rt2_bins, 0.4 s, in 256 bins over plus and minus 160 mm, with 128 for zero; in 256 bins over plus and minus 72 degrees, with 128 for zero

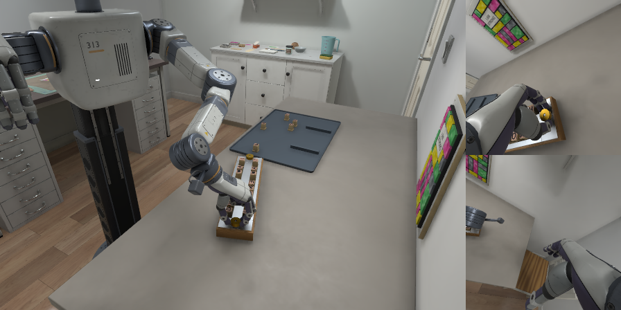R 469 -329 1261, 0 0 -100, 100 0 0, 96, tips 15 -12 123, 21 106 124, 4 106 125, -13 107 122, -28 104 102. L 648 1 912, 0 -1 -100, -69 -72 1, 23, tips 15 -29 124, 24 -66 125, 6 -68 126, -10 -40 64, -21 -39 58. Base. Camera 1028 -414 1434, -59 63 -50, 73 69 1

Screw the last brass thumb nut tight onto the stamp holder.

0 128 128 128 128 128 128 0 128 128 128 128 128 128 128 128 128 128 128 128 128 128 128 128 128 128 128 128 129 207 128 127 128 127 129 128 128 129 128 128 128 128 128 128 128 128 128 128
